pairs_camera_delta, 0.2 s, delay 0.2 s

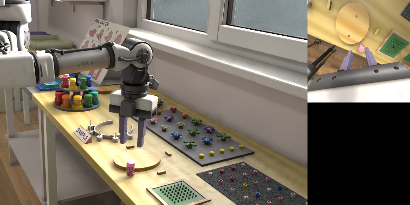R -56 96 981, -6 95 30, 94 15 -31, 36. Base. Camera 488, 5 -95 -31

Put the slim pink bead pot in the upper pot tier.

position x=+1 y=+28 z=-8 rotation rx=-0.5 ry=+2.9 rz=+0.6 | base forward=+0 left=+0 turn_left=+0.0
